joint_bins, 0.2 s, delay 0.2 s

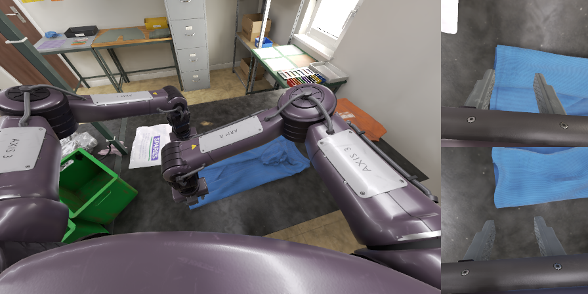R joints 92 -12 -109 97 -70 -1 -3, 293 119 113, 0 0 -100, 37 -93 0, 50. L joints 92 35 -110 87 -71 2 -16, 518 190 112, 0 0 -100, 38 -93 0, 49. Torso joints 831. Base. Head 4 54. Camera 129 8 692, 58 4 -81, 7 -100 0

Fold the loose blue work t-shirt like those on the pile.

124 127 123 124 132 125 125 115 124 126 126 123 132 127 124 114 128 128 128 128 128 128
